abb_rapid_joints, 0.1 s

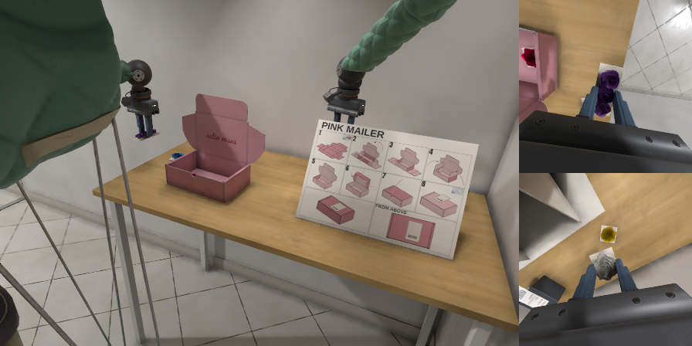R joints 92 41 -124 81 97 -57 55, 867 -350 189, 0 0 -100, 31 95 0, 35. L joints 31 52 -52 110 55 -88 43, 653 311 142, 0 0 -100, 6 100 0, 27. Torso joints 911. Base. Camera -229 -554 562, 82 38 -44, 43 -90 3
T_ROB_R: MoveAbsJ [91.6,41.4,-124.5,81.0,96.8,-56.7,55.3], vmax, fine, tool0;
T_ROB_R: g_MoveTo 35.2;
T_ROB_L: MoveAbsJ [31.4,52.0,-52.1,109.7,55.0,-88.3,42.7], vmax, fine, tool0;
T_ROB_L: g_MoveTo 27.5;
Set_torso [911.4];
Set_base [0.0,0.0,0.0];

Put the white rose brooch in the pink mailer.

T_ROB_R: MoveAbsJ [92.8,43.1,-122.2,88.9,92.5,-59.2,60.6], vmax, fine, tool0;
T_ROB_R: g_MoveTo 32.2;
T_ROB_L: MoveAbsJ [31.6,52.1,-52.5,109.6,55.1,-88.1,42.9], vmax, fine, tool0;
T_ROB_L: g_MoveTo 24.6;
Set_torso [912.2];
